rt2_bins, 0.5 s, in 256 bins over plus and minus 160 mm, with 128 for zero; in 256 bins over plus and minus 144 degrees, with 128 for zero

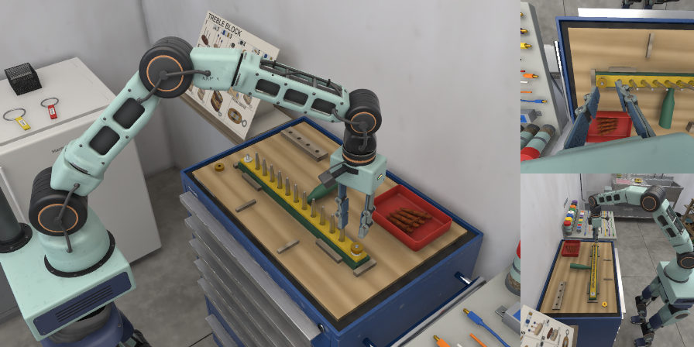R 530 -321 125, 0 0 -100, -26 96 0, 38. Base. Camera -55 -866 905, 43 65 -63, 81 -58 -6

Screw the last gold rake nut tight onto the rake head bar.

0 117 220 137 128 128 176 185 128 128 128
